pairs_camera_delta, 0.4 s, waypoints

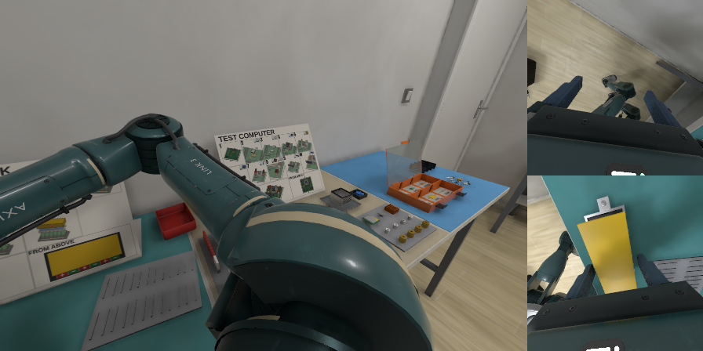R -332 281 221, 0 90 44, -49 -38 78, 75. L -233 495 -331, 0 90 43, -70 -31 64, 110. Base. Head -74 26. Camera 442, 0 -90 -44

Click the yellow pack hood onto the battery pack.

R: position x=+2 y=-18 z=-11 grip=+1 | L: position x=+0 y=+0 z=+0 | base forward=+0 left=+0 turn_left=+0.0 | head pan=+0.1 tilt=+0.0
